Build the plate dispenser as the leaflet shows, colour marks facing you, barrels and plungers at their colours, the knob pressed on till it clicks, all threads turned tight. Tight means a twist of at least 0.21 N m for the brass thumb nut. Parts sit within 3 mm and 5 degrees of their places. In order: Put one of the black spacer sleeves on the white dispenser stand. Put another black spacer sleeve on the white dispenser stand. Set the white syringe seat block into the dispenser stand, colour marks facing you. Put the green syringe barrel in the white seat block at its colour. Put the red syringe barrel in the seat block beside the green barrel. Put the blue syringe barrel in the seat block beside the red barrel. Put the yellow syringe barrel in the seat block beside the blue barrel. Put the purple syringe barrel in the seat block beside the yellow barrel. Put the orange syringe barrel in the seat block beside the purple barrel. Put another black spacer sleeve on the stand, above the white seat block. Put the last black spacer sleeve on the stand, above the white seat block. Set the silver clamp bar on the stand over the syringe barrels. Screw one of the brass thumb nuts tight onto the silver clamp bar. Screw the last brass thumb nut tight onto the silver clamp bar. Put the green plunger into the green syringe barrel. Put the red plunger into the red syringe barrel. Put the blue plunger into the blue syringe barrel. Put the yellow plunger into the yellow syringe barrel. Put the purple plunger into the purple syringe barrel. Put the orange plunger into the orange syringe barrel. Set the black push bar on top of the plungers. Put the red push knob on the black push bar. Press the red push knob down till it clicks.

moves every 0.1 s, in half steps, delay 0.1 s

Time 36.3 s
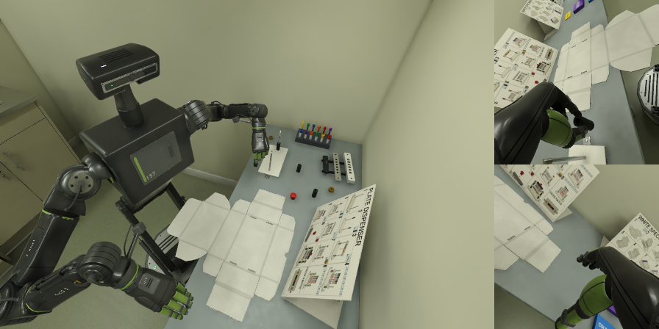C546 R450674295500600500597500475096t515488623i521606624m504606625r487607622l472604602e362662286 L518683446501600499485501599006t515469624i515440626m507456566r491459558l479460553e461668507

L564434531500474503500m500500497l500499498
L564444525501476501500r499499499
L556456518500480500500
L539478514500486500500m500499498r499499499l500499499
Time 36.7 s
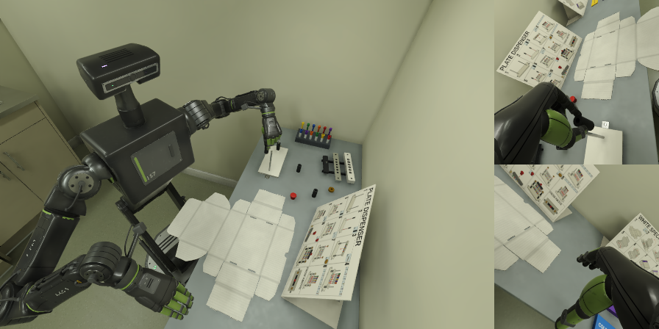C546 R451674295500600500597500475096t515488623i521606624m504606625r487607622l472604602e362662286 L530673451500600499470501595006t515469624i515440626m507456564r490459557l479459551e471662508

L525496509501490499500
L512502505
L503500500
hold
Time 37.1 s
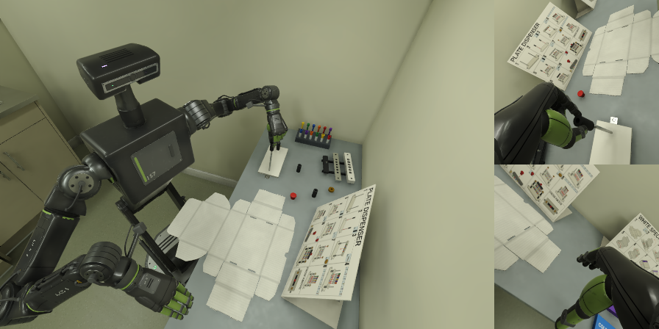C546 R451674295500600500597500475096t515488623i521606624m504606625r487607622l472604602e362662286 L533673452500600499465501594006t515469624i515440626m507455562r490458556l478458551e472661508

L499498499
hold
L499500499497500500500
L500504497494500500500
L500506497496500499500
